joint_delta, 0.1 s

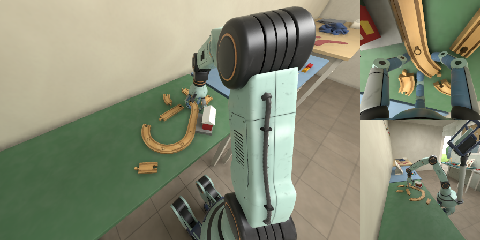R joints 30 14 97 8 57 -32, 443 -230 16, 1 -1 -100, 100 -2 1, 48, tips 0 -30 147, 30 17 147, -26 16 146. Torso joints 24. Base. Camera 84 163 504, 52 -40 -76, -61 -79 0

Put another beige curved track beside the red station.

R500500498499502501503t500499500i502501500m499500500 B500500500
